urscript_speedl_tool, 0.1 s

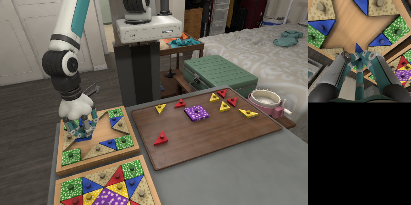R -256 450 476, 1 100 0, 12 0 -99, 9, tips 0 -12 147, 13 -4 147, 7 11 148, -7 10 147, -11 -3 147. Base. Camera 537, -2 58 82, 100 4 0

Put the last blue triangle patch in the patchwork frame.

speedl(in_tool([-0.138, -0.003, 0.029, 0.00, 0.02, -0.49]), a=5)
rq_move(255)
set_thumb([0.000, 0.000, 0.000])
set_index([0.000, 0.000, 0.000])
set_middle([0.000, 0.000, 0.000])
set_ring([0.000, 0.000, 0.000])
set_little([0.000, 0.000, 0.000])
set_base([0.000, 0.000, 0.00])
